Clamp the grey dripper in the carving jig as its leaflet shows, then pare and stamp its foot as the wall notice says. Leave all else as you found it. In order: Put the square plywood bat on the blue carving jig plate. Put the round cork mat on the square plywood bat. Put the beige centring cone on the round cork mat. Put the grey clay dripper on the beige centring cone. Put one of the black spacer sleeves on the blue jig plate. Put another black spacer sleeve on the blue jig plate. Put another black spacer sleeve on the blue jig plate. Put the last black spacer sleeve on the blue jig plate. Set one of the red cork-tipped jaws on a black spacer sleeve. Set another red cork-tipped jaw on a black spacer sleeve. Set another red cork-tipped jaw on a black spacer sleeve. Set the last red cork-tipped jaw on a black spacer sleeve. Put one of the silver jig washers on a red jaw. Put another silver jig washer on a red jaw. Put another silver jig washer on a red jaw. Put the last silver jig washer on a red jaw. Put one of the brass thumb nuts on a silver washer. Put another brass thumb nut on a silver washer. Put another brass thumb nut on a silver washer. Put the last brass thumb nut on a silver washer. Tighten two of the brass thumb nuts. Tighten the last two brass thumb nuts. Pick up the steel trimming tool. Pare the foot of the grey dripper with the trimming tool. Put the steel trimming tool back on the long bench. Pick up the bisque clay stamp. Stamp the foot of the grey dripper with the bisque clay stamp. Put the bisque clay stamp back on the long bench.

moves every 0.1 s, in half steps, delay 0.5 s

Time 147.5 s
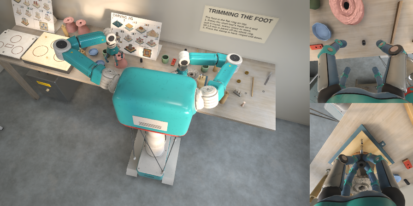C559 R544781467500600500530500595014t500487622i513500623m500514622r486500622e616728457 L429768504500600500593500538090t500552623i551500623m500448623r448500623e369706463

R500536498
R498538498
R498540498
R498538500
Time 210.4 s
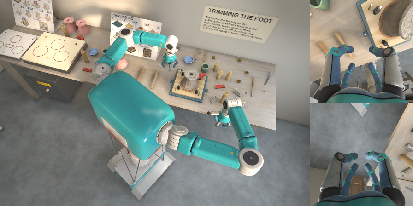C559 R595768378500600500573500568027t500480623i521500623m500520623r480500623e597710305 L523768486500600500600500507051t500533623i533500623m500468623r467500623e456721505

L499494494
hold
hold
hold
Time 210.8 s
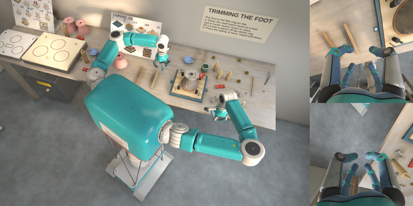C559 R594768387500600499567500574027t500480623i521500623m500520623r480500623e601709315 L512769488500600500599500515051t500533623i533500623m500468623r467500623e440721500

hold
hold
L475498503500498500500t500503500i503500500m500496500r497500500 B500500500
L447498510
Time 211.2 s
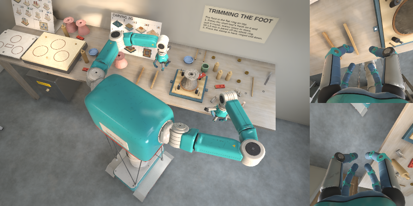C559 R593768387500600500567500575027t500480623i521500623m500520623r480500623e600709314 L512768488500600500599500515051t500533623i533500623m500468623r467500623e440721499

L417500518500496500500
L394498517500492500500
L380496519500492500500
L377500524500492500500
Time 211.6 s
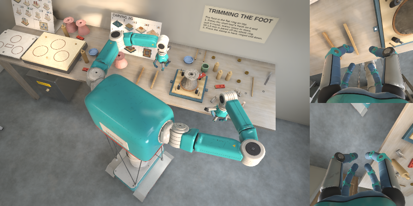C559 R593768387500600500567500575027t500480623i521500623m500520623r480500623e600709314 L512768488500600500599500515051t500533623i533500623m500468623r467500623e440721499

L374500526500492500500
L375500524498492502500
L375498522498492502500
L375500524500492502500
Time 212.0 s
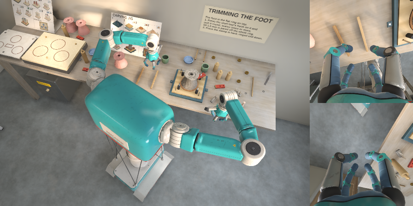C559 R593768387500600500567500575027t500480623i521500623m500520623r480500623e601709315 L493768492500600501598499520058t500535623i535500623m500464623r465500623e424721503

L374500526500494500500
L375498524500494500500
L373498523500492502500
L373500523500492502500
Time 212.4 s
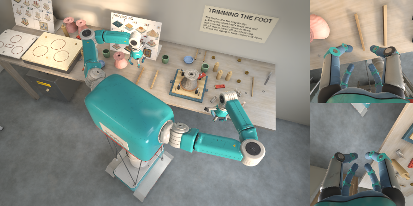C559 R593768387500600500567500575027t500480623i521500623m500520623r480500623e601709315 L463769498500600500596500526058t500535623i535500623m500464623r465500623e390716498

L374500526500492500500
L374498526500492500500
L373498523500492500500
L373500523500492502500e475458432
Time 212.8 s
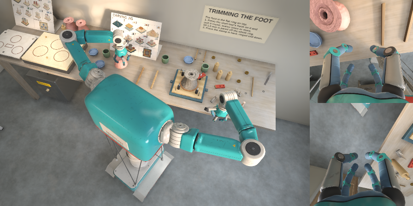C559 R593768387500600500567500575027t500480623i521500623m500520623r480500623e601709315 L436770503500600500595500531058t500535623i535500623m500464623r465500623e367706482

L375500524500492502500e481470443
L375500524500492500500e487478454
L375502524500492500500
L379508523500494502500
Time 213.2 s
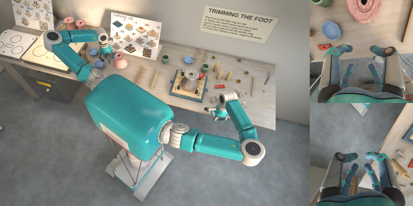C559 R593768387500600500567500575027t500480623i521500623m500520623r480500623e601709315 L409770508501600500593499537058t500535623i535500623m500464623r465500623e357693464

L394528519500494502500
L411552517
L441574511502498500500
L468586506502498500500
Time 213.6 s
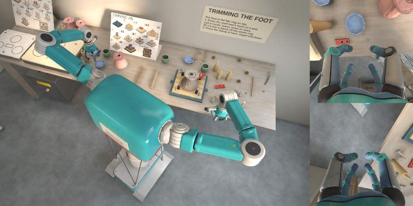C559 R593768387500600500567500575027t500480623i521500623m500520623r480500623e601709315 L386771513501600500591499542058t500535623i535500623m500464623r465500623e354688456

L487590502
L498586500
L500572498
L500554498
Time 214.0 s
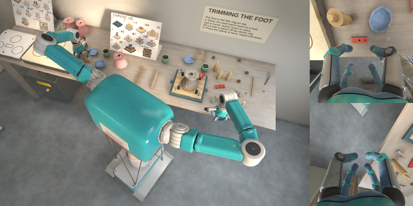C559 R593768386500600500567500575027t500480623i521500623m500520623r480500623e601709314 L365779518500600500589500546058t500535623i535500623m500464623r465500623e353688455

L500528498
hold
hold
hold
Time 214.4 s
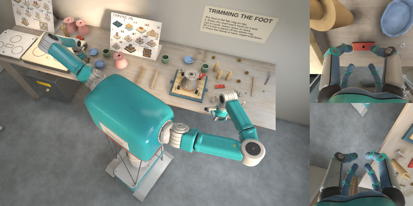C559 R593768387500600500567500575027t500480623i521500623m500520623r480500623e601709314 L362800518500600500589500547058t500535623i535500623m500464623r465500623e355697465

hold
hold
L500498502
hold
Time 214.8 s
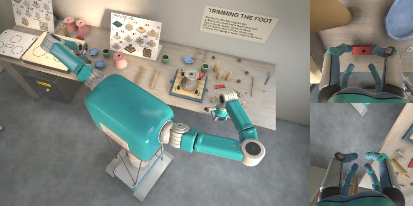C559 R593768386500600500567500575027t500480623i521500623m500520623r480500623e601709314 L362804518500600500589500547058t500535623i535500623m500464623r465500623e355699467

hold
hold
L506512499
L510524500500498500500
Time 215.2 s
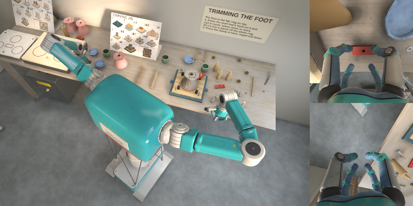C559 R593768386500600500567500575027t500480623i521500623m500520623r480500623e601709314 L362804518500600500589500547058t500535623i535500623m500464623r465500623e355699467

L506530499
L502528500500498500500
L500524498
L500520498
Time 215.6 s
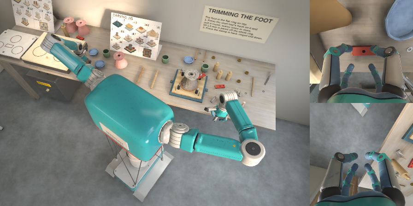C559 R593768386500600500567500575027t500480623i521500623m500520623r480500623e601709314 L363804518500600501588499547058t500535623i535500623m500464623r465500623e355699467

L500512500
hold
L500504500
Lr500500501
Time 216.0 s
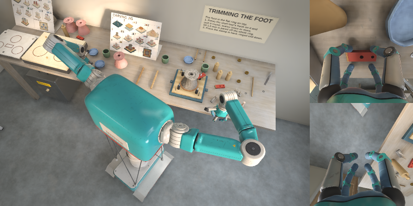C559 R593768386500600500567500575027t500480623i521500623m500520623r480500623e601709314 L364811518500600500588500548058t500535623i535500623m500464623r465500623e356702470

Lt500496500i496500500m500504500r503500501
Lt500488500i488500500m500512500r511500500
hold
Lt500489500i489500500m500512500r512500500
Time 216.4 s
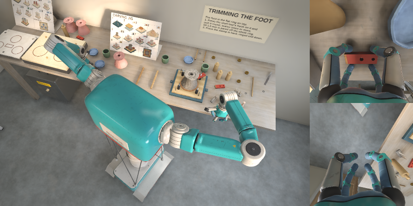C559 R593768386500600500567500575027t500480623i521500623m500520623r480500623e601709314 L364812518500600500588499548058t500535623i535500623m500464623r464500623e357704471

Lt500495500i498500500m500501500r510500500
Lt500497499i495500499m500505499r503500499
Lt500492496i487500495m500513495r510500496
Lt500487494i480500491m500520491r518500492
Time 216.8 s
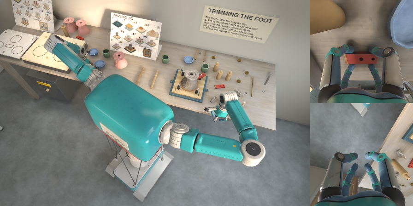C559 R593768386500600500567500575027t500480623i521500623m500520623r480500623e601709314 L364812518501600500588499548043t500528623i528500623m500472623r468500623e357704471

Lt500486494i479500491m500521491r519500492
hold
hold
L498482498m500519492
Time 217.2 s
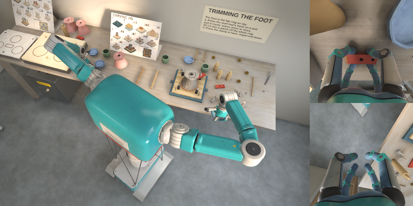C559 R593768386500600500567500575027t500480623i521500623m500520623r480500623e601709314 L364812518501600500588499548039t500525623i526500623m500473623r472500623e357704471

L498458498
L500424500
L500402500
L502386500e486454448
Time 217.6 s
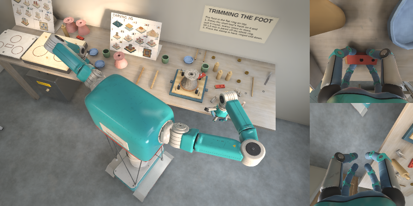C559 R593768386500600500567500575027t500480623i521500623m500520623r480500623e601709314 L364812518500600501588499548036t500524622i525500623m500474623r473500622e357704471

L507380497
L526384491500508500500
L552398484498520500500
L582430478498532500500
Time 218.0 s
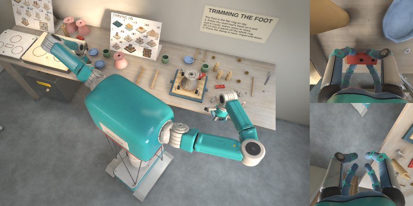C559 R593768386500600500567500574027t500480623i521500623m500520623r480500623e601709314 L364802518500600500588500548036t500524622i525500623m500474623r473500622e356699467

L606462470500540500500
L617486466500544500500
L619496465498544500500
L619500467498546500500
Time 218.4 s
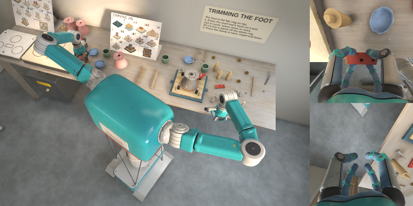C559 R593768386500600500567500574027t500480623i521500623m500520623r480500623e601709314 L370775516500600500591500541036t500524622i525500623m500474623r473500622e353688454

L619498467500546498500
L619498465500544498500
L620498463500544498500
L619500465498546500500
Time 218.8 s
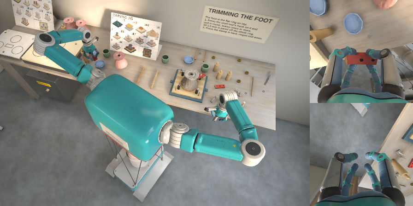C559 R593768386500600500567500574027t500480623i521500623m500520623r480500623e601709314 L390770510500600500599500515036t500524622i525500623m500474623r473500622e354687454

L619500465498546500500
L621498465500544498500t500488495i481499491m501520491r517499493e574562590
L619498465500544498500e589554585
L619498465500546500500
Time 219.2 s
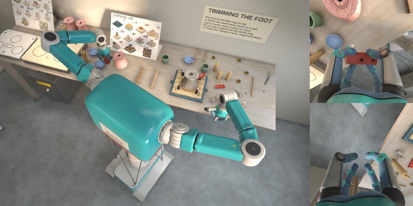C559 R593768386500600500567500574027t500480623i521500623m500520623r480500623e600709314 L419770502500600501597500478036t500524622i525500623m500474623r473500622e358696468

L618498463498546500500i481499492m501519492r517499493
L620498463498546498500
L620498463500544498500
L618498463500544500500
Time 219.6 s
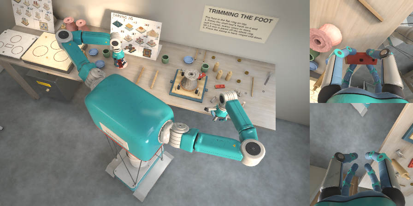C559 R593768386500600500567500574027t500480623i521500623m500520623r480500623e600709314 L442770495500600500587500450036t500524622i525500623m500474623r473500622e368706483

L618498463500546500500i481499492m501519492r517499494e635518517
L617498464500546498500i481499492m501519492r517499494e630510504
L617498464500546498500i481499492m501519492r517499494
L618498463500544498500i481499492m501519492r517499493
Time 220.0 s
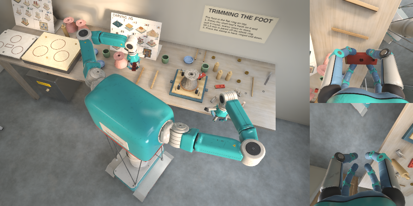C559 R593768387500600500567500574027t500480623i521500623m500520623r480500623e600709314 L467770488500600500565499424036t500524622i525500622m500474623r473500622e392717499

L618500463500544500500i481499492m501519492r517499493
L619496465500546500500i481499492m501519492r517499493
L617498464500546498500i481499492m501519492r517499493
L613502464500544498500i481499492m501519492r517499493
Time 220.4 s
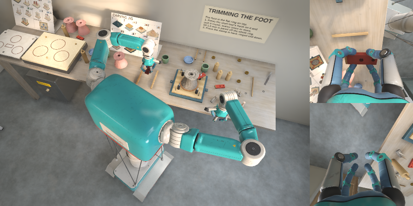C559 R594768387500600500567500574027t500480623i521500623m500520623r480500623e600709314 L493770480500600500536500407036t500524622i525500623m500474623r473500622e420721503

L609510467500542498500i481499492m501519492r517499493
L591530471500536498500i481498492m502519492r517498493
L567548479502526498500i481498492m502519492r517498493
L537552489502516498500i481498492m502519492r517498493
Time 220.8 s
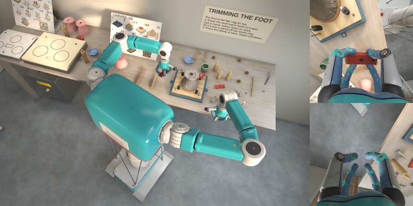C559 R593768387500600500567500574027t500480623i521500623m500520623r480500623e601709314 L518770473499600499503499400036t500524622i525500623m500474623r473500622e447722497

L513546495i481498492m502519492r517498493
L500526498i481498492m502519492r517498493
L498508500i481498492m502519492r517498493
L498498500i481498492m502519492r517498493
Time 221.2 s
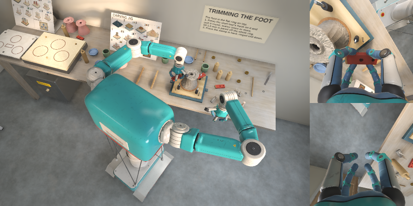C559 R594768386500600500567500574027t500480623i521500623m500520623r480500623e601709314 L540775466500600499474499403036t500524622i525500623m500474623r473500622e467723485

Li481498492m502519492r517498493
L500498500i481498492m502519492r517498493
L504506501500498500500i481498492m502519492r517498493
L506516499500496500500i481498492m502519492r517498493
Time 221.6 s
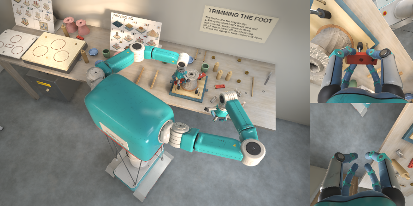C559 R593768387500600500567500574027t500480623i521500623m500520623r480500623e601709314 L543783465500600500470500405036t500524622i525500623m500474623r473500622e472728480

L506520499500496500500i481498492m502519492r517498493
L504518499i481498492m502519492r517498493
L500516500i481498492m502519492r517498493
L498512498i481498492m502519492r517498493
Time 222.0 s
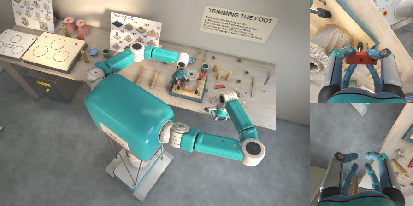C559 R593768386500600500567500574027t500480623i521500623m500520623r480500623e601709314 L544784466500600500470500404036t500524622i525500623m500474623r473500622e472728480

L498506498i481498492m502519492r517498493
Li481498492m502519492r517498493
Li481498492m502519492r517498493
Li481498492m502519492r517498493
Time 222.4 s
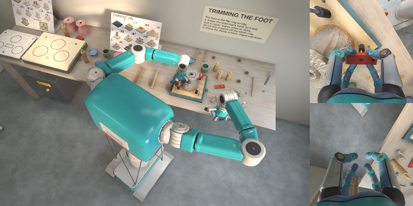C559 R593768386500600500567500574027t500480623i521500623m500520623r480500623e601709314 L545788466500600500472500404036t500524622i525500623m500474623r473500622e473730479

Li481498492m502519492r517498493
Li481498491m502519492r517498493
Li481498491m502519492r517498493
Li481498491m502519491r517498493
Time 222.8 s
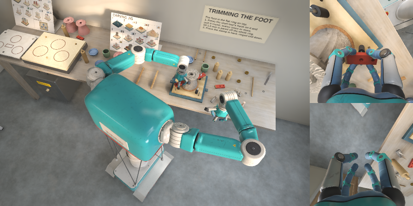C559 R593768386500600500567500574027t500480623i521500623m500520623r480500623e601709314 L545790466500600500472500404036t500524622i525500623m500474623r473500622e473731479

L499496496i481498492m502519492r517498493
Li481498492m502519492r517498493
Li481498492m502519492r517498493
Li481498491m502519491r517498493
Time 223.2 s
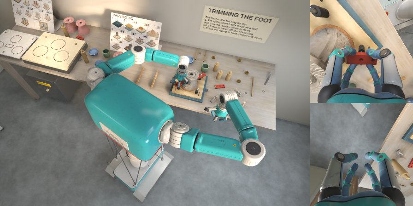C559 R593768386500600500567500574027t500480623i521500623m500520623r480500623e601709314 L545790466500600500472500404036t500524622i525500622m500474623r473500622e473731479

L498506498i481498491m502519491r517498493
L498522498i481498491m502519491r517498493
L498530498i481498492m502519492r517498493
L500526498i481498492m502519492r517498493
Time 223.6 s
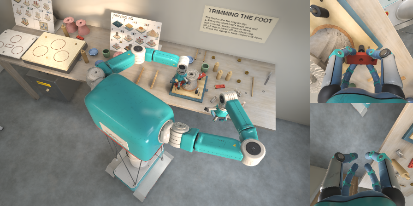C559 R593768387500600500567500574027t500480623i521500623m500520623r480500623e601709314 L545790465500600500472500404036t500524622i525500622m500474622r473500622e473731479

L500518498i481498492m502519492r517498493
Li481498492m502519492r517497494
Li481498492m502519492r517497494
Li481497492m502519492r517497494
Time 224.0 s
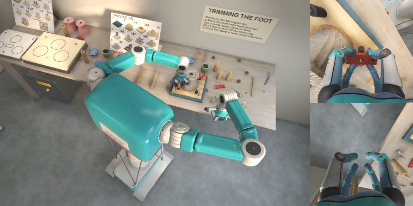C559 R593768386500600500567500574027t500480623i521500623m500520623r480500623e601709314 L544793465500600500472500404036t500524622i525500622m500474622r473500622e473732478

Li481497492m502519492r517497493
Lt500494498i490499497m501510497r509499497
Lt500501500i499500500m500501500r501500500
Lt500502500i501500500m500499500r499500500
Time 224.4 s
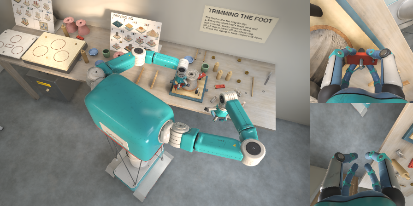C559 R593768387500600500567500574027t500480623i521500623m500520623r480500623e601709314 L545796466500600500472500404036t500524622i525500622m500474622r473500622e473735478

Lt500503500i503500500m500498500r498500500
Lt500503500i504500500m500497500r497500500
Lt500506500i506500500m500495500r495500500
Li506500500m500495500r494500500
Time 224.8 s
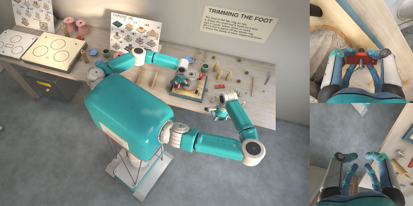C559 R593768386500600500567500574027t500480623i521500623m500520623r480500623e601709314 L545796466500600500472500404037t500524623i525500623m500474623r473500622e473735478

Lt500504500i504500500m500495500r494500500
Lm500498500r498500500
Lm500501500r502500500
Lt500501500m500501500
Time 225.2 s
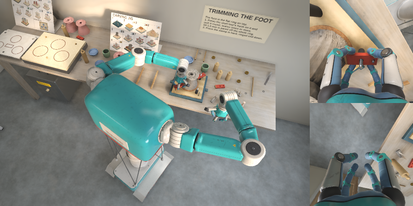C559 R593768386500600500567500574027t500480623i521500623m500520623r480500623e601709314 L545797465500600500472500404046t500529623i529500623m500470623r469500623e473735478

hold
hold
L496474497
L495448497
L493418496
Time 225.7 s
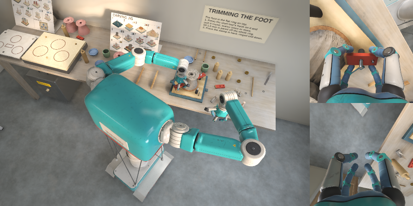C559 R593768386500600500567500574027t500480623i521500623m500520623r480500623e601709314 L545797465500600500472500404053t500532623i533500623m500466623r465500623e473735478

L485402495
L460406506500498502500
L433424519
L408452532500496500500
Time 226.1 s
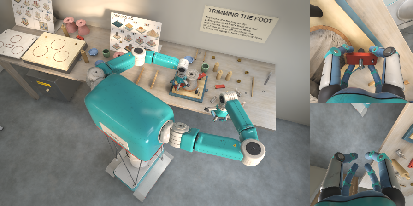C559 R593768387500600500567500574027t500480623i521500623m500520623r480500623e601709314 L544793465500600500472500404053t500533623i533500623m500467623r467500623e473732479

L392476537500496500500e399502565
L384492540e394508558
L384494540498496502500
L384492540
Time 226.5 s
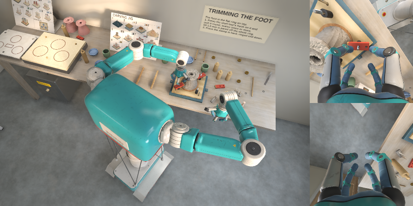C559 R594768386500600500567500574027t500480623i521500623m500520623r480500623e601709314 L538775466500600500473500404053t500533623i533500623m500467623r467500623e466722486

L384494538500496500500
L384496538
L384496540500498502500
L384494540500496502500
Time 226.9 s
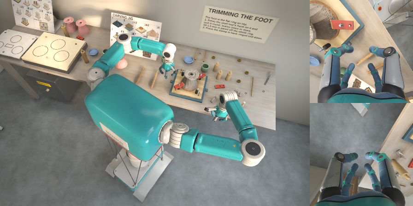C559 R593768386500600500567500574027t500480623i521500623m500520623r480500623e600709314 L518771473500600500475500403053t500533623i533500623m500467623r467500623e450722496

L386494540
L386494540500496502500
L386494540
L391494537500498500500
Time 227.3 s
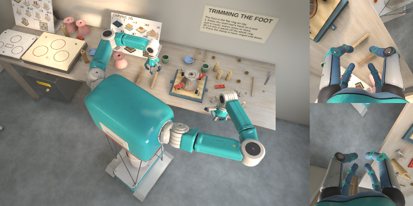C559 R593768386500600500567500574027t500480623i521500623m500520623r480500623e600709314 L491770483501600500477500403053t500533623i533500623m500467623r467500623e417721503

L399494535500498500500
L421494527
L445496518500498502500
L472498509
